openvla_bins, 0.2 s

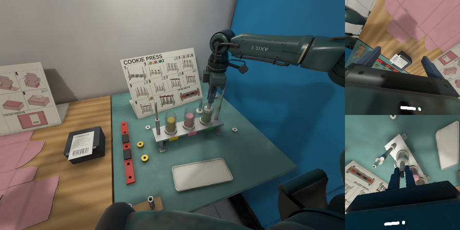R 153 -67 568, 0 75 66, -5 66 -75, 15. L -452 39 281, 0 75 66, -74 -44 51, 110. Base. Head -19 41. Camera 510, 0 -75 -66

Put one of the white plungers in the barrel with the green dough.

128 128 128 128 128 128 58 128 128 128 128 128 128 255 128 128 128 128 128
